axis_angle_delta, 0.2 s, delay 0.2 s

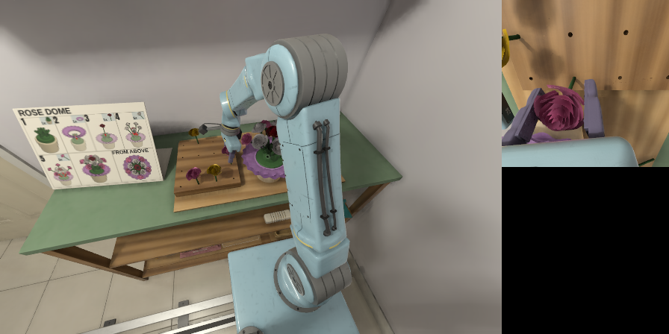R 511 159 884, -4 24 -97, 99 16 0, 51. Camera 15 168 1369, 62 -13 -77, -21 -98 0

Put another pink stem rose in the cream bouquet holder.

position: 0.0 0.0 3.7; rotation: 0.31 -0.83 -0.46 0.1; gripper: 4.2
